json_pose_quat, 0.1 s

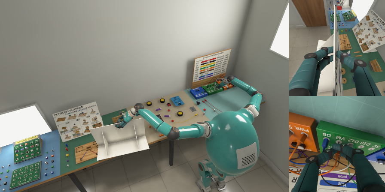R 663 -399 890, 56 5 -83, -27 96 -13, 0, tips 0 -7 144, 12 -3 141, -12 12 147. L 286 850 1216, 15 77 -62, 98 -18 2, 0, tips 0 5 145, 12 -11 145, -12 -6 145. Base. Camera -691 877 2305, 73 -20 -66, -33 -94 -8
{"right": {"position": [0.663, -0.399, 0.890], "rotation": [0.291, -0.148, 0.945, -0.022], "gripper": 0.000, "thumb": [0.000, -0.007, 0.144], "index": [0.012, -0.003, 0.141], "middle": [-0.012, 0.012, 0.147]}, "left": {"position": [0.286, 0.850, 1.216], "rotation": [0.274, -0.689, -0.578, -0.342], "gripper": 0.000, "thumb": [0.000, 0.005, 0.145], "index": [0.012, -0.011, 0.145], "middle": [-0.012, -0.006, 0.145]}, "base": [0.000, 0.000, 0.000]}

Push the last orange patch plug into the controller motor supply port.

{"right": {"position": [0.662, -0.399, 0.878], "rotation": [0.284, -0.149, 0.947, -0.021], "thumb": [0.000, 0.016, 0.131], "index": [0.012, -0.016, 0.133], "middle": [-0.012, -0.022, 0.126]}, "left": {"position": [0.287, 0.849, 1.217], "rotation": [0.275, -0.689, -0.577, -0.342], "thumb": [0.000, -0.021, 0.128], "index": [0.012, 0.010, 0.134], "middle": [-0.012, 0.021, 0.128]}}
